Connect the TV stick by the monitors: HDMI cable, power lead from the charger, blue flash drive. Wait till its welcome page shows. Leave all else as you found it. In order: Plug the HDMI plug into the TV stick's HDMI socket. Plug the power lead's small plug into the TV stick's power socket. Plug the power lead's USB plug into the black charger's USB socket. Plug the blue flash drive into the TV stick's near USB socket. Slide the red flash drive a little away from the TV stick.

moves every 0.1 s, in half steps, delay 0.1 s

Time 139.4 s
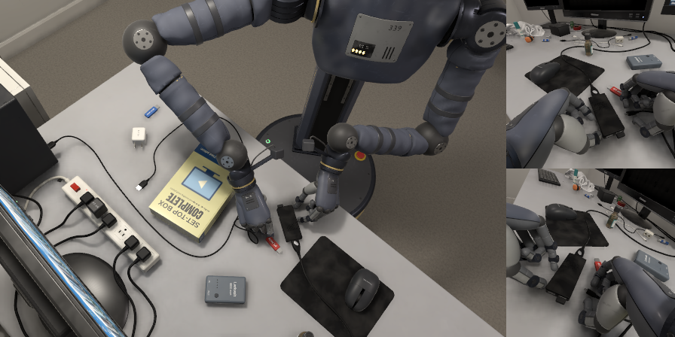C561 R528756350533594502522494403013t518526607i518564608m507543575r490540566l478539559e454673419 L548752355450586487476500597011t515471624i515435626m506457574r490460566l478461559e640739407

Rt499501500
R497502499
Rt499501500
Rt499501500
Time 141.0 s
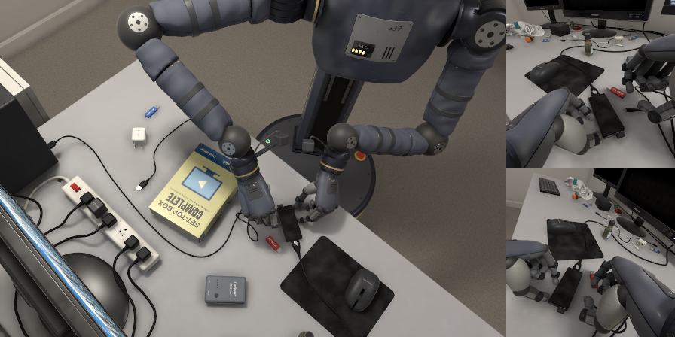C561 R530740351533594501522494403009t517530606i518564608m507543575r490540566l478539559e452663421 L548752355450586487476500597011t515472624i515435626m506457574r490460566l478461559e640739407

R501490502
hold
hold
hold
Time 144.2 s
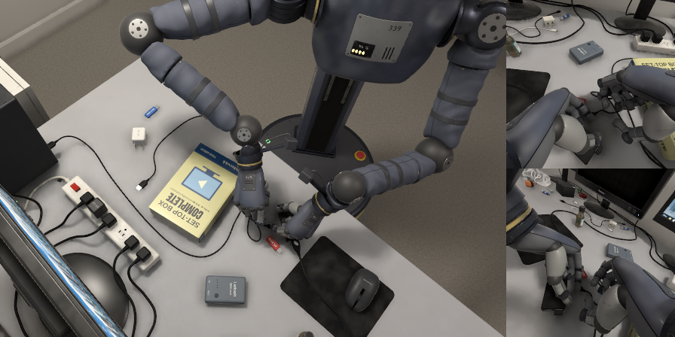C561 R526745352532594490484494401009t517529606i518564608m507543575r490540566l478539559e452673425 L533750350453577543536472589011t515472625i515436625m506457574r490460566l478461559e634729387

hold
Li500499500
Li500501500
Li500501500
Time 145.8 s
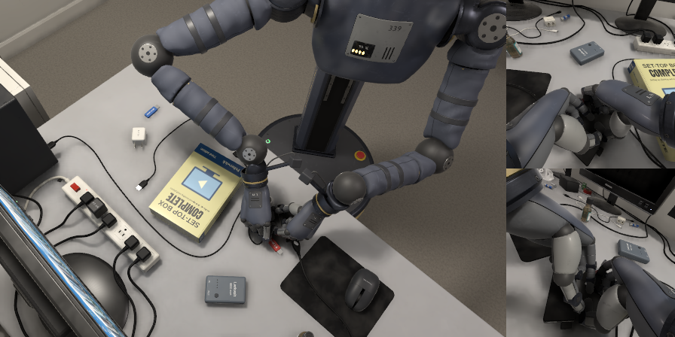C561 R530756346532594490486494401014t518527606i518567607m507543575r490540566l479539559e457685420 L533750349453577543536472589011t515472625i515436625m506457574r490460566l478461559e634729387

L501500494
L501502497
Ri499500501
hold
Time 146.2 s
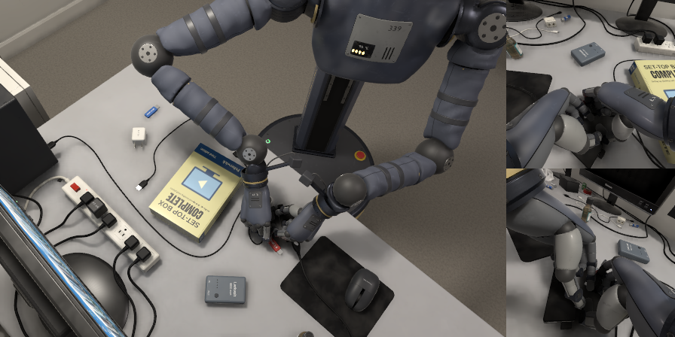C561 R530756346532594490486494401014t518527606i517567607m507543575r490540566l479539559e457685420 L533750348453577543536472589011t515472625i515436625m506457574r490460566l478461559e634729386

Li500499501
hold
Li500498501
hold
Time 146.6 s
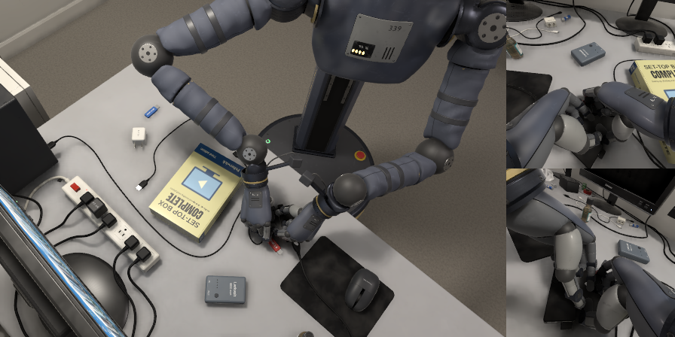C561 R530756346532594490486494401014t518527606i517567608m507543575r490540566l479539559e457685420 L533750348453577543536472589011t515472625i515436626m506457574r490460566l478461559e634729386

Li499498500
R496494505500498500500t500501499i500498499 L502498499
R486474509500492500500t500504499i501496498m500500498r500500498l500500499 L506492499i499498500
R480460513503482501500t500505499i501495498m500500497r500500497l500500498 L510488496i500498500
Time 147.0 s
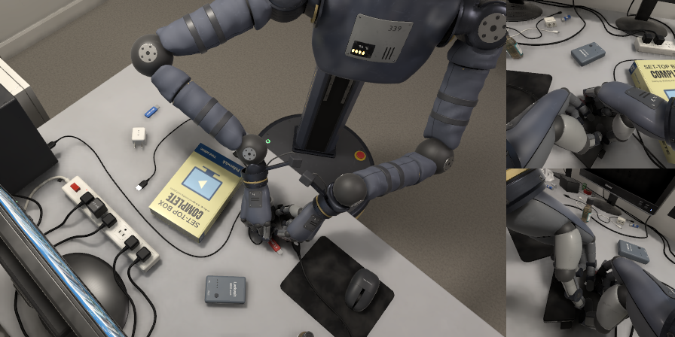C561 R530756347532594490486494401013t518527606i517567608m507543575r490540566l479539559e456685421 L533750348453577543536472589011t515472625i515435626m506457574r490460566l478461559e634729386

R475464516503474501500i501496499m500500497r500500497l500500497 L511488495i500500499
R477472517500472500500t500499501i500501501m500500502r500500501l500500501 L512492493
R481478514499474498500t500498501m500500502 L509494492
R486484509499482498500 L506496494i500500501
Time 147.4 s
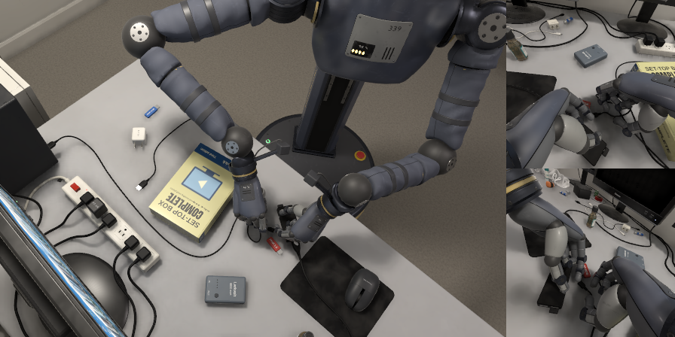C561 R525748350533594496505494400008t518530606i518563607m507543573r490540564l479539558e451674428 L536747347453577543536472589012t515472625i515435625m506456574r490460566l478461559e635728385

R493492504500492500500r500500501
L502498499
R500500500
hold
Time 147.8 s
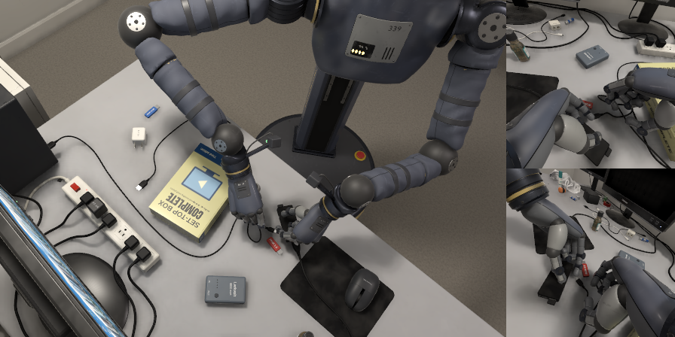C561 R523746351533594498511494401010t518529606i518565607m507543574r490540566l479539559e451672429 L537747346453577543536472589012t515472625i515434626m506457574r490460566l478461559e636728385

hold
hold
hold
hold
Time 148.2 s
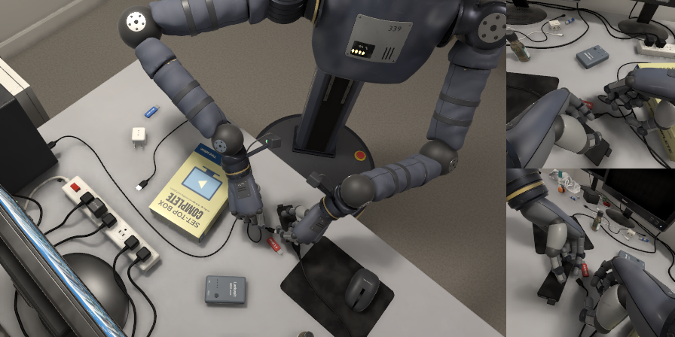C561 R523746351533594498511494401010t518529606i518565607m507543574r490540566l479539559e451672429 L537747346453577543536472589012t515472625i515434626m506457574r490460566l478461559e636728385

hold
hold
R501500502 L491506496
R499500503 L482510495
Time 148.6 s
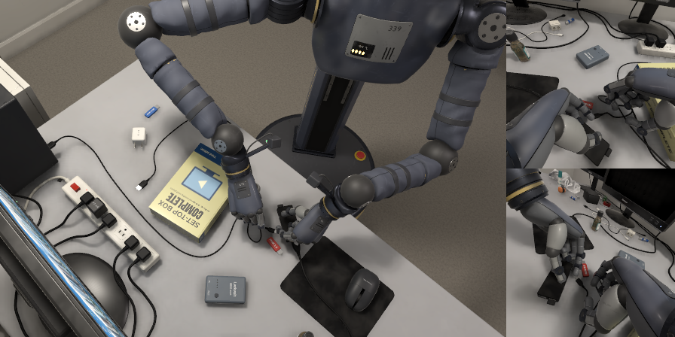C561 R523746351533594498511494401010t518529606i518565607m507543574r490540566l479539559e451672429 L537747346453577543536472589012t515472625i515434626m506457574r490460566l478461559e636728385

R498500504 L486510497
L496508500
R500500504 L501506502
L503506501
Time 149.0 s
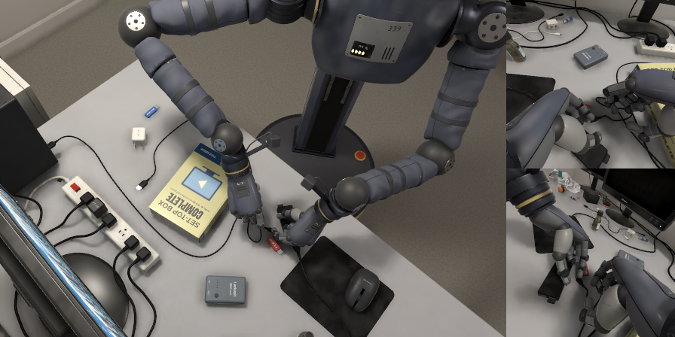C561 R523746352533594498511494401010t518529606i518565607m507543574r490540566l479539559e451672429 L534749346453577543536472589012t515472625i515434626m506457574r490460566l478461559e634728385

L502504503500498500500
R499500503 L500502507500494500500
L499502510500492500500
R499498503 L500502514500488500500i499499499
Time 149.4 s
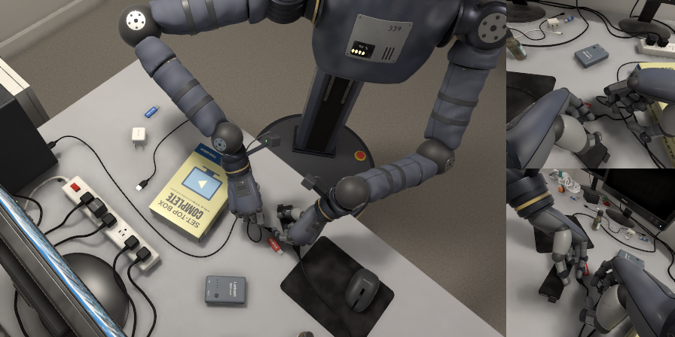C561 R523746352533594498511494401010t518529606i518565607m507543574r490540566l479539559e451672430 L534749347452577541533472590011t515472625i515435626m506457574r490460566l478461559e634729387

L499502517500486500500
R499500503 L498500515500484500500e502508515
L499500517500484500500
L501498516500486500500i500500501
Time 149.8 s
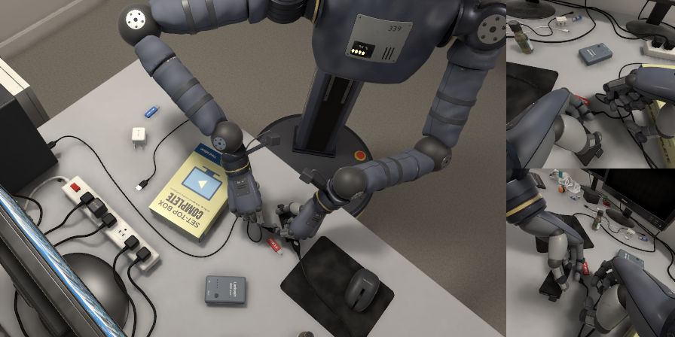C561 R523746353533594498511494401010t518529606i518565607m507543574r490540566l479539559e451672430 L534750349448577537524472593012t515472625i515435625m506456574r490460566l478461559e634731390

L500498514500488500500
L499498510500490500500
L499500506500492500500
L500502504
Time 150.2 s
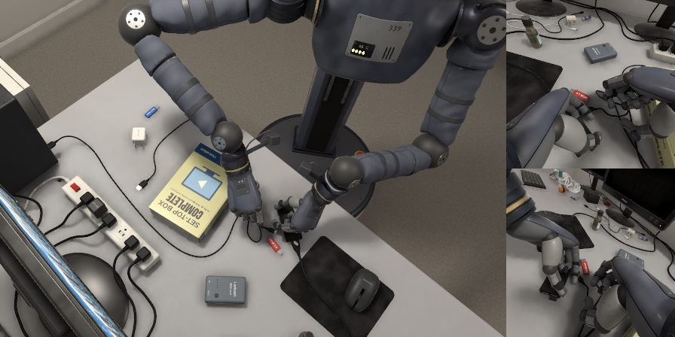C561 R523746353533594498511494401010t518529606i518565607m507543574r490540566l479539559e451672430 L533749352444577531515472595012t515472625i515434626m506457574r490460566l478461559e633733394

L501502502500498500500
hold
hold
L500492493500508500500
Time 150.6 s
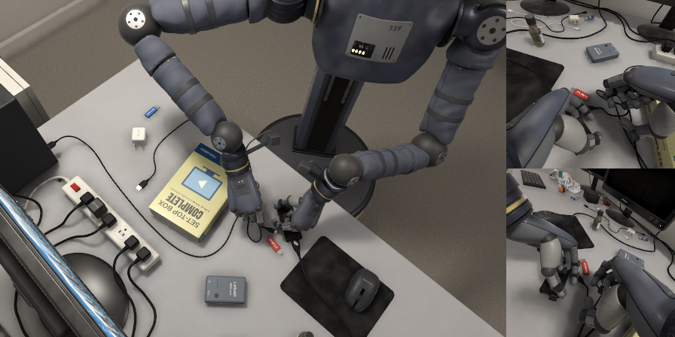C561 R523746353533594498511494401010t518529606i518565607m507543574r490540566l479539559e451672430 L533750353444577530513472595012t515472625i515434626m506457574r490460566l478461559e633733394

L501486483500518500500
L502492473500524500500
L501498468500528500500
L501502476500524500500
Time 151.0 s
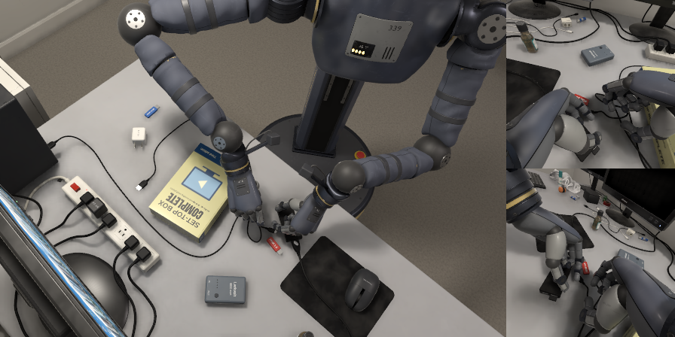C561 R523746353533594498511494401010t518529606i518565607m507543574r490540566l479539559e451672430 L534748349449577538526472592012t515472625i515434626m506457574r490460566l478461559e634729387

L501504487500516500500
L501506494
L501506497500502500500
L500508500
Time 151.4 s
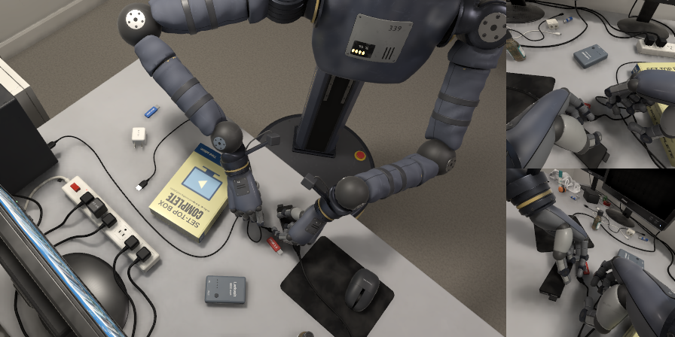C561 R523746353533594498511494401010t518529606i518565607m507543574r490540566l479539559e451672430 L534749346453577543536472589012t515472625i515434626m506457574r490460566l478461559e634728385

hold
Li500499500
hold
hold
L501504502i499498500
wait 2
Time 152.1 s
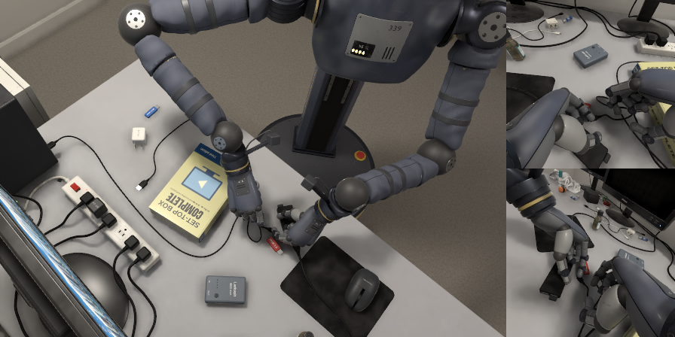C561 R523746353533594498511494401010t518529606i518565607m507543574r490540566l479539559e451672430 L534750346453577543536472589011t515472625i516436625m506457574r490460566l478461559e634728385

R504502495500510504500t500501500 L501504502500508500500i499497500
R507504489503522508500t500503499i500497499m500500499r500500499 L502504499500516500500
R509506485501528509500t500502500i500498500m500500501r500500501 L502504496502518499500
R510504482500532512500t500503499i500497499m499500500r500500499 L502504496502518499500i499497501
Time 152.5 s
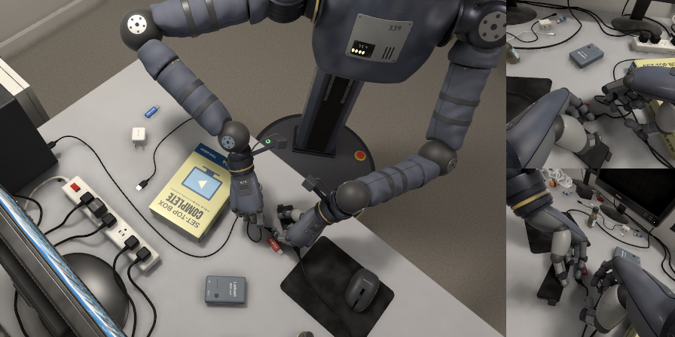C561 R524747351528596495498495400007t518531606i518563607m507543573r490540566l479539559e452675427 L534750346457577547544472585011t515472625i515436624m506457574r490460566l478461559e634726383

R511504484500536512500t500499501i500501501m500500501r500500501 L503502498500518500500
R511506484502536511500i500501501 L503502498500518500500
R510506482502534511500t500499501 Li499496501
R510510482502532511500
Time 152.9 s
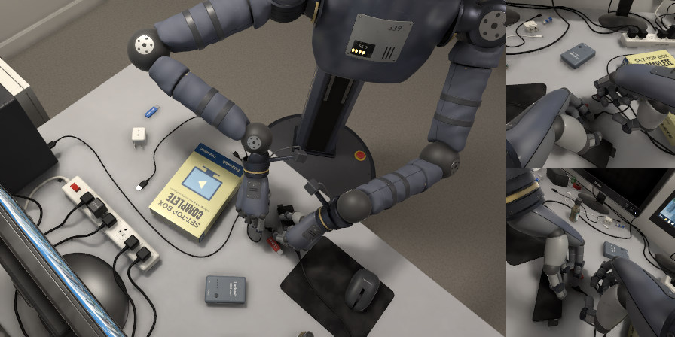C561 R525748347518598490472495404008t518531607i518563608m507543574r490540567l479539559e457682418 L535750346463577552554472580011t515472625i515435625m506457574r490460566l478461559e634724381

R515522486501524509500e531526452
R519534488500514507500e529526460
R515536490 Li498496501
R508532495
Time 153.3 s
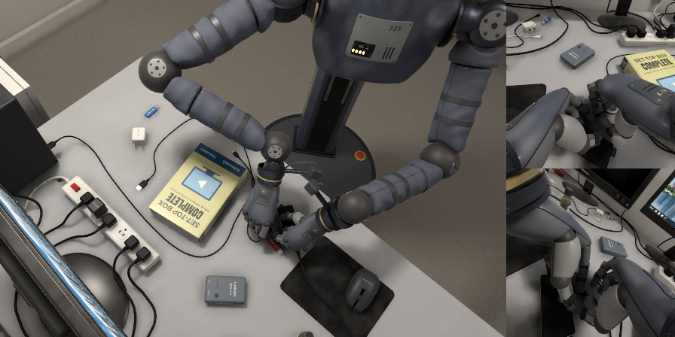C561 R528753344512599488461494408007t518531607i518563608m507543574r490540567l479539559e462686410 L535750346463577552554472580011t515472625i515435625m506457574r490460566l478461559e634724381

R503518498
hold
hold
R500502500506500499500t500504500i500496500
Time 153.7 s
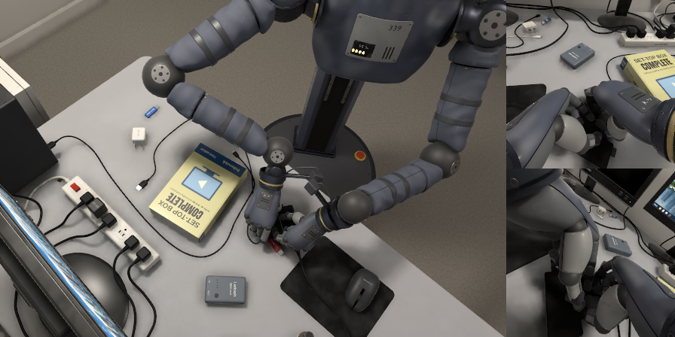C561 R529757344512599488461494408007t518531606i518563608m507543574r490540567l479539559e464689409 L535749346463577552554472580011t515472625i515435626m506457574r490460566l478461559e634724381

R500500500508500497500t500505500i500495500
R499500498505498497500i501495500 Li499496500
Ri501495500
R500500500500500500500i500499500
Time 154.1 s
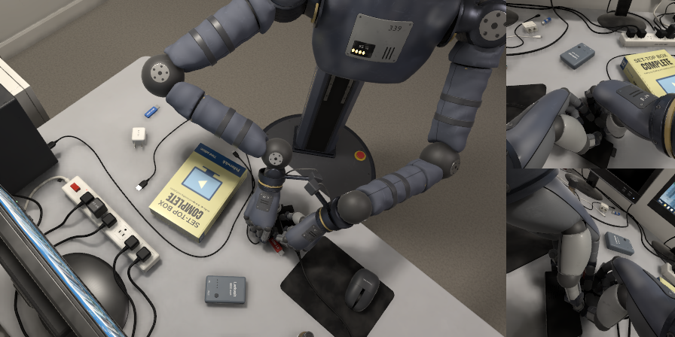C561 R529757344514599492461498408000t518536607i519558608m507543574r490540567l479539559e463688409 L535750346463577552554472580011t515472625i515435625m506457574r490460566l478461559e634724381

Rt500499499i500498499r500500499 Li499495501
R502500499t500502498i500495497m500500498r500500497l500500499
Rm500500497l501500497
Ri501495498m500500497r500500497
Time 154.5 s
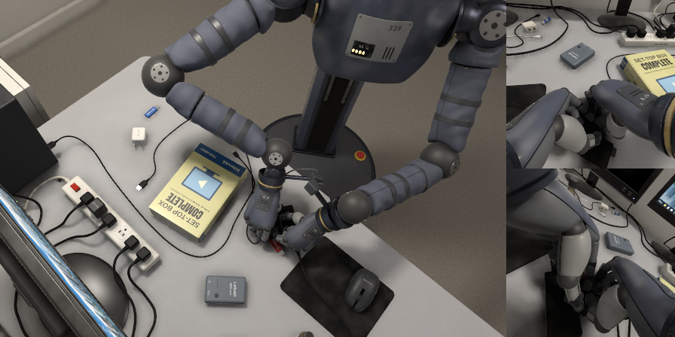C561 R529757344514599492461498408000t517536606i518557608m507543573r490540565l479539559e464688409 L535750346463577552554472580012t515472625i515435625m506457574r490460566l478461559e634724381

Rm500500497r500500497l501500497
Rt501503499i501495498m500500497r500500497
Rt501504498i501494497m500500497r500500497l500501498
Rt500505498i501493497m500500497r500500497l500501498
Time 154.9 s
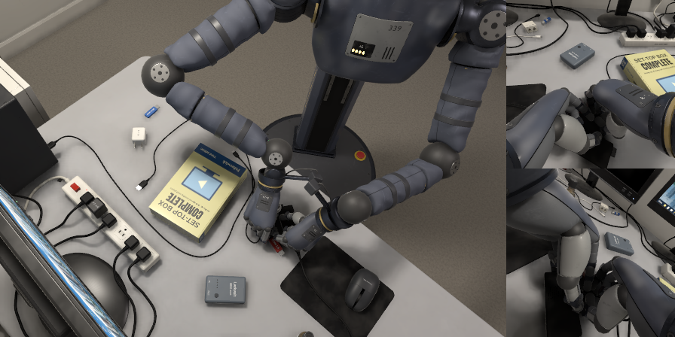C561 R529756344514599492461498408000t518536606i519557608m507543569r490540561l479539555e464688409 L535750346463577552554472580012t515472625i515435625m506457574r490460566l478461559e634724381

Rm500500497l500501498
Rt501506497m500500497r500501498l500501498
Rm500500497r500501498l500501498
Rm500501498
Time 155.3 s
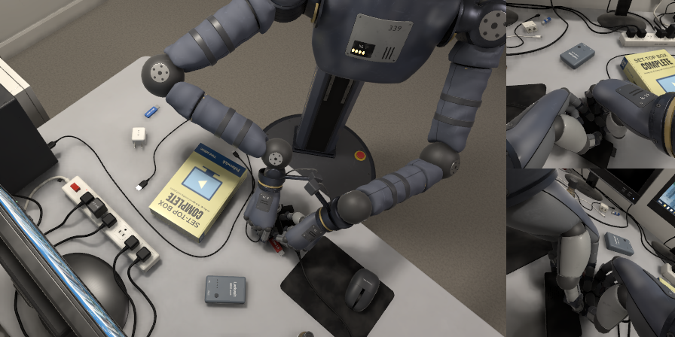C561 R529756344514599492461498408000t518536606i518557608m507543564r490541558l479541552e464688409 L535750346463577552554472580011t515472625i515435625m506457574r490460566l478461559e634724381

Ri502492496m500501498r499501499l500501499 L503502501
Rr499501499 L508492502497492499500
Rt501507497m500501499 L515482505496484500500i499495501
Rr500501499 L516484511492476503500i499500500
L517492515490468504500i500503500
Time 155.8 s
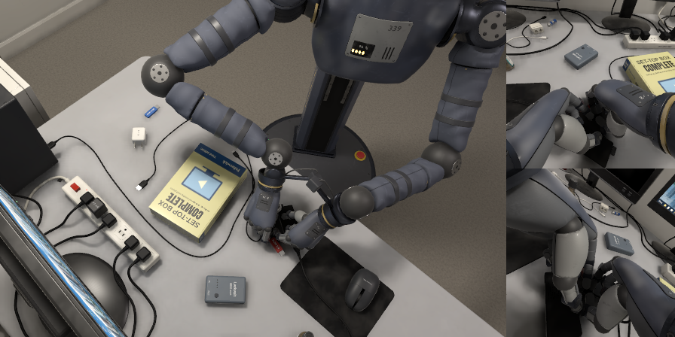C561 R529756344514599492461498408000t518536606i520556608m507545563r490542557l478542551e464688409 L537747346458578546547475585014t515472625i514430626m506457574r490460566l478461559e637727383

R498496501500498500500 L516498518489466505500i501504499
R499492503500496500500 L513498518488466503500
R498494504500492500500 L513496518488466503500e512526542
R499496506500488500500 L514498519489466505500
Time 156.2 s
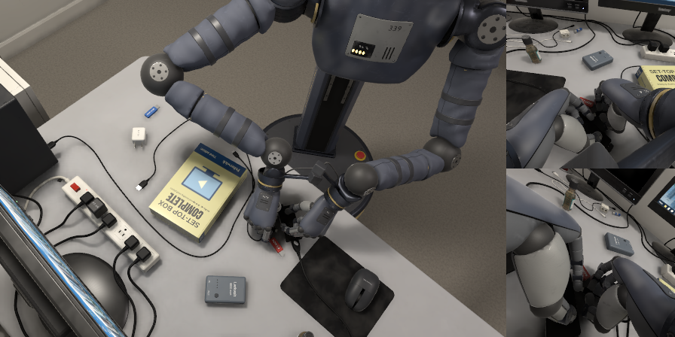C561 R529755344514599492464498407000t518535606i520556609m507545563r490542556l478542551e463687409 L540746349447580527524484596012t515472625i515434625m506457574r490460566l478461559e641733393

R499498506500488500500 L514500519489466505500
R499498506500488500500 L514498519488466503500
R497500507500488500500 L513498518488466503500
R496500505500490500500 L512498516490466504500
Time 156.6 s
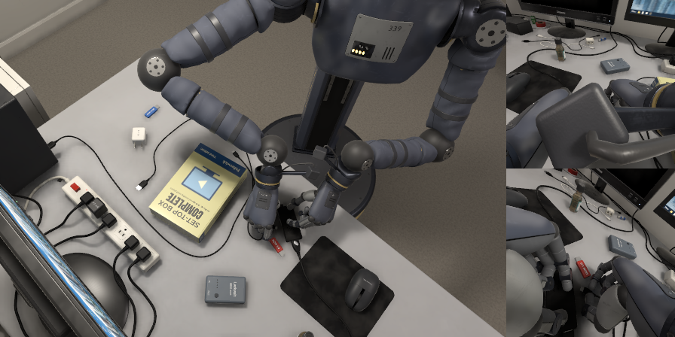C561 R529755345514599494471498404000t518535606i520556609m507545563r490542556l478542551e461685411 L543746352440580508502492600012t515472625i515434625m506457574r490460566l478461559e641737402

R498500504500492500500 L512498516490470504500
R500500504500494500500 L514500515489476502500e496510535
R500500504500494500500 L522510512494484501500e511506526
R499498503500494500500 L528518511498492501500
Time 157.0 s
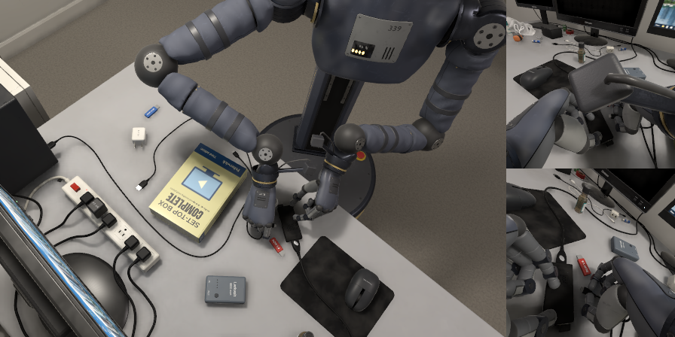C561 R528755347515599495477498403000t518535606i520556609m507545563r490542556l478542551e460684413 L545745354438578488480499598012t515472625i515434625m506457574r490460566l478461559e639741412

L520512506
hold
hold
hold
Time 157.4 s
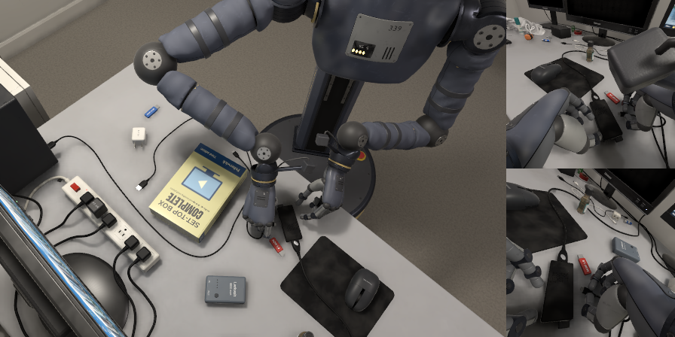C561 R528755347515599495480498402000t518535606i520556609m507545563r490542556l478542551e459684414 L550748356439577485476500597012t515472625i515434625m506457574r490460566l478461559e643742415

hold
R503500508496492500500 L500512500
R504502514494482501500 L500522500
R502502515492480503500 L501522502
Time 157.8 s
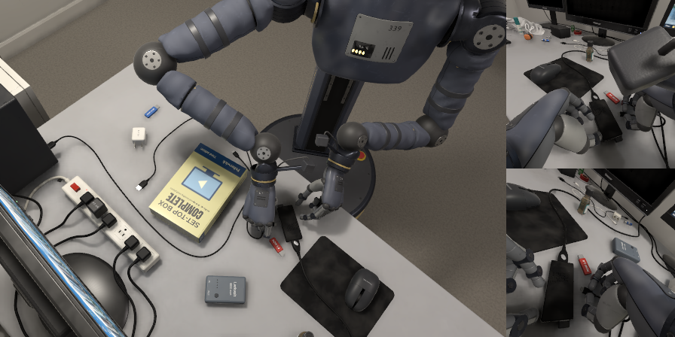C561 R529755348515599494484496401000t518535606i520556609m507545563r490542556l478542551e458683415 L549750356439578485476500597012t515472625i515434625m506457574r490460566l478461559e643742416

R502502515492482503500e491516531 L498516501
R504502514496486500500e495536541 L494512499
R501502509496490500500e499540540 L492508498
Re500524523 L493506500
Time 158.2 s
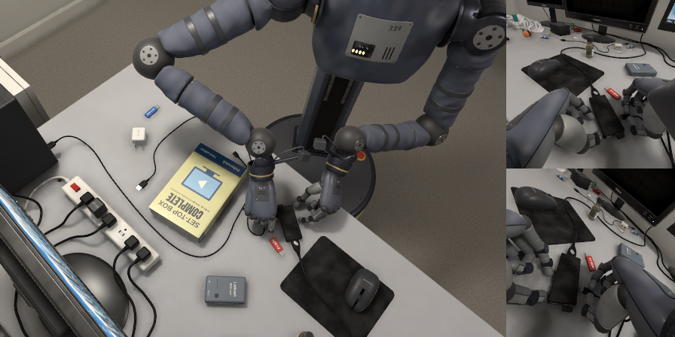C561 R529755351515599491497492400000t518535606i520556609m507545563r490542556l478542551e457689423 L549752356438577485476500597011t516472625i515434625m506457574r490460566l478461559e643742416

hold
Lt498500499
hold
R500500500500498500500
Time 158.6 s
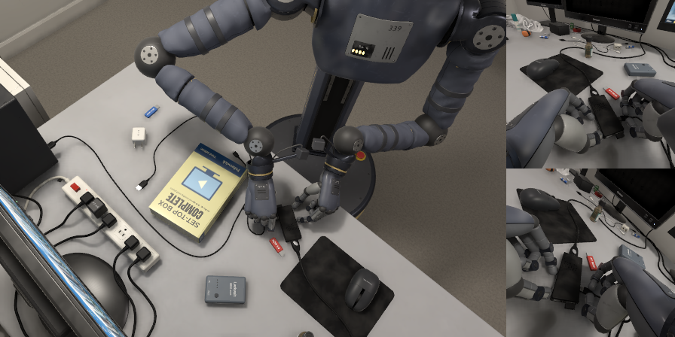C561 R529756351514598490498491400000t518535606i520556609m507545563r490542556l478542551e457690424 L548752356438577485476500597011t516472624i515435625m506457574r490460566l478461559e643742416

R499500498496484500500 L500506500
R500500496493470500500 Lt499495499i500505499m500500499r500500499l501500499
R500500496490466499500 Lt500490498i501509498m500500497r500500497l501500497
R500500496489464497500 Lt500488497i501511497
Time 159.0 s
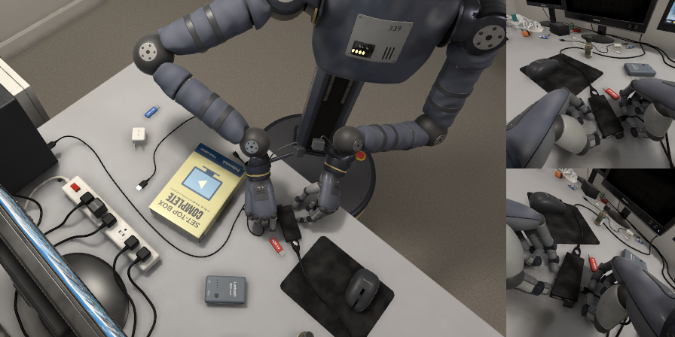C561 R529756350516598489513487402000t518535606i520556609m507545563r490542556l478542551e455687426 L548753355438577485476500597008t516469623i516437625m506457573r490460565l479461559e643742416

R501500497489464497500 L500504500m500500497r500500497l501500497
R501500497491468496500e495492510 Lt499499500i500501500m500500497r500500497l500500498
R501498497493480497500 Lt498512503i499489503m500500502r500500502l500500503
Lt497515504i498489503m500500502r500500502
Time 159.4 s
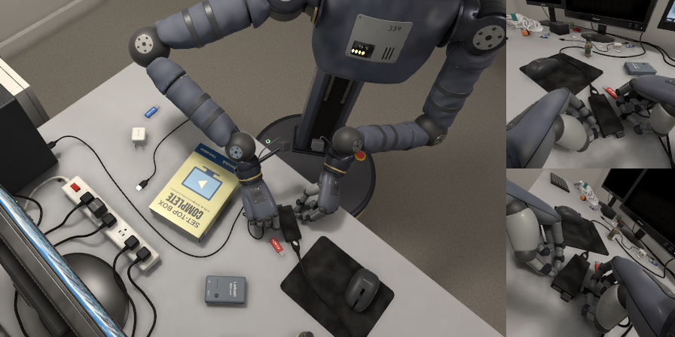C561 R529756350521597486536479409000t518535606i520556609m507545563r490542556l478542551e454685428 L548753355439577485476500597000t517461621i517445623m507457569r491460561l479461555e643742416

Lt497515503i498489502l500500503
Lt497511502i498492502m500500502r500500502l500500501
Lt497509501i499493501l500500501
R503502501500502504500 Lt497506501m500500502
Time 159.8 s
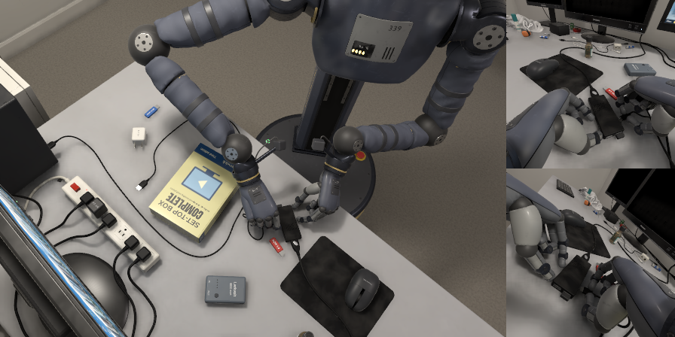C561 R530755350521597486537478410000t518535606i520556609m507545563r490542556l478542551e454685428 L548752355438577485476500597012t516473625i515436625m507457572r491460564l479461559e643742416

R503502501501504509500 Lt497504501r499500501
R504500502500502507500 Li499497501
R503500501 Lt496502500
R503500501 Lt496501500i499499501
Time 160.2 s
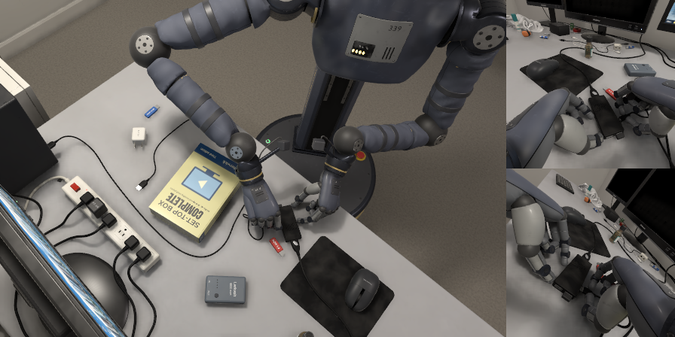C561 R530755350517597485537480409000t518535606i520556609m507545563r490542556l478542551e455686427 L548752355438577485476500597016t516475625i515432626m507457574r490460566l479461560e643742416

R503500501 Lt496500499i499500500
R503498501
Lt496499499
R502500499 Lt496498500i500501500
